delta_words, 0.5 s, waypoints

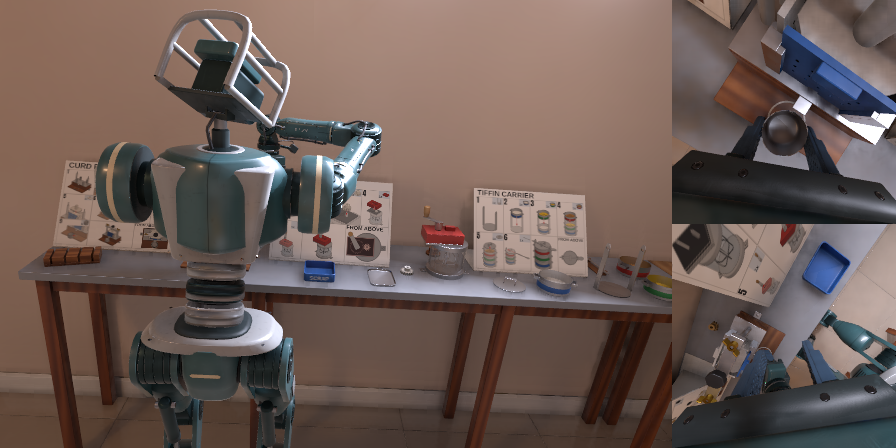R -181 426 1384, 1 100 -1, 70 -2 -71, 50. L -342 647 1357, -13 94 32, 93 0 37, 52. Base. Camera 690, 3 35 94, 100 -8 0

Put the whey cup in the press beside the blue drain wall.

R right 0 tipaway 0 L down 12 away 13 tipaway 0 close 9 B500500500
